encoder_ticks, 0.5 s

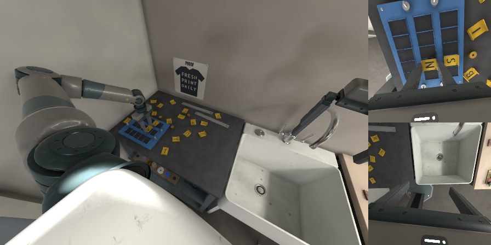R joints 115 36 -93 115 -67 92 -101, 504 -138 416, 0 0 -100, 0 -100 0, 128. L joints 66 90 -99 109 -102 59 122, 379 591 44, 1 -1 -100, 98 17 0, 48. Torso joints 865. Base. Head 39 48. Camera 116 52 708, 52 42 -75, 63 -78 0
3354,2455,985,3351,1284,3092,894,128,2800,3072,924,3286,892,2716,3436,48,865,0,0,2048,2491,2596

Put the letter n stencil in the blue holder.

3354,2455,985,3351,1284,3092,894,128,2788,3061,916,3276,884,2699,3448,44,865,0,0,2048,2491,2596
